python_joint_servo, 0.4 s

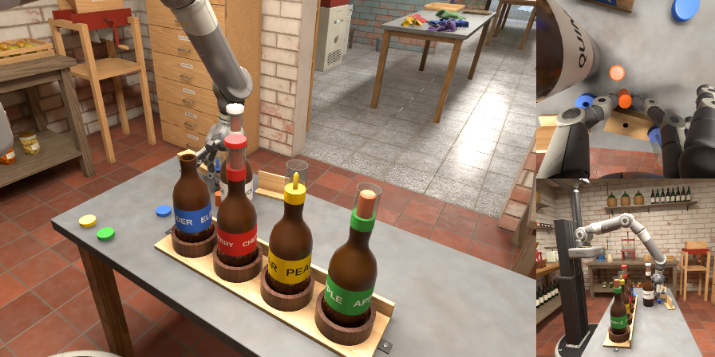R joints 8 71 7 76 -21 49 -113, 648 -26 38, -14 3 -99, -20 98 6, 20, tips 0 -23 175, 30 117 163, 0 20 177, -30 117 164. Torso joints 876. Camera -15 -685 612, 68 51 -52, 61 -79 3
arm.servo_j([0.131, 1.244, 0.119, 1.318, -0.370, 0.855, -1.973])
arm.gripper.move(0.020)
arm.move_thumb(0.000, -0.023, 0.175)
arm.move_index(0.030, 0.117, 0.163)
arm.move_middle(0.000, 0.020, 0.177)
arm.move_ring(-0.030, 0.117, 0.164)
torso.move(0.876)

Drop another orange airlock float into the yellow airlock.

arm.servo_j([0.151, 1.107, 0.125, 1.385, -0.359, 0.943, -1.959])
arm.gripper.move(0.005)
arm.move_thumb(0.000, -0.015, 0.173)
arm.move_index(0.030, 0.106, 0.171)
arm.move_middle(0.000, 0.007, 0.173)
arm.move_ring(-0.030, 0.105, 0.172)
